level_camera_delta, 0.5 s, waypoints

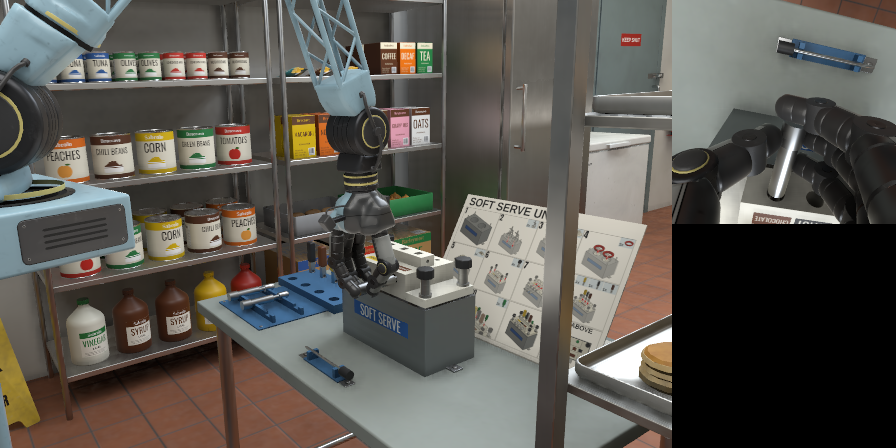R 45 358 1018, 4 100 3, -69 0 73, 15, tips 0 -13 174, 30 2 172, 0 26 179, -30 18 178. Base. Camera 527, -1 23 97, 100 3 0

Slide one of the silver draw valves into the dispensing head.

R502500501500500500485t500522488i500500500m500480493r500483493 B500500500
